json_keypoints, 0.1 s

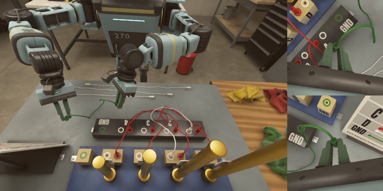R 661 -211 144, 46 13 -88, 59 -78 19, 12. L 599 -12 153, 31 -25 -92, -84 -52 -14, 12. Base. Camera 919 75 593, -64 3 -76, -1 100 5
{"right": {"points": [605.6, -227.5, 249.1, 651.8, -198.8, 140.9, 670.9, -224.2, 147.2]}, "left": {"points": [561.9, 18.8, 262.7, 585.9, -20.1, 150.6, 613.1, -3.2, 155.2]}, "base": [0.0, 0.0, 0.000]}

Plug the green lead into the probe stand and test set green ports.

{"right": {"points": [633.4, -200.0, 243.9, 700.0, -165.5, 149.6, 709.6, -183.4, 152.1]}, "left": {"points": [581.5, -4.8, 259.2, 622.5, -57.2, 158.9, 638.2, -45.0, 160.9]}}
